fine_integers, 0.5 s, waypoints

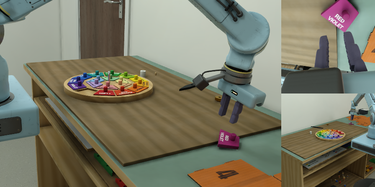R 564 -345 843, 0 20 -98, 10 -98 -20, 25. Base. Camera 3 -894 1126, 48 82 -31, 87 -50 4
56398,-34490,84252,-29373,-1432,-158,2452,0,0,0

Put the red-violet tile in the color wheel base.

56991,-36230,81668,-29326,-598,-97,2452,4,19,0
